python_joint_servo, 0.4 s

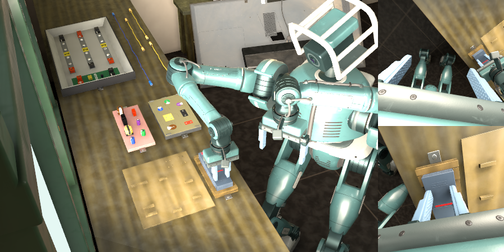R joints 114 55 -112 124 -80 81 10, 372 -213 46, 1 0 -100, 82 -57 1, 34. L joints 140 10 -108 75 138 -97 60, 413 19 303, 0 0 -100, 0 -100 0, 110. Torso joints 254. Base. Camera 1337 416 1241, -60 -47 -64, -57 82 -6
right.servo_j([1.989, 0.967, -1.955, 2.157, -1.401, 1.412, 0.173])
right.gripper.move(0.034)
left.servo_j([2.436, 0.182, -1.886, 1.305, 2.415, -1.701, 1.041])
left.gripper.move(0.110)
torso.move(0.254)
base.move(0.000, 0.000, 0.000)

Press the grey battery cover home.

right.servo_j([1.972, 0.967, -1.964, 2.153, -1.412, 1.402, 0.170])
left.servo_j([2.433, 0.175, -1.886, 1.288, 2.415, -1.709, 1.035])
torso.move(0.252)
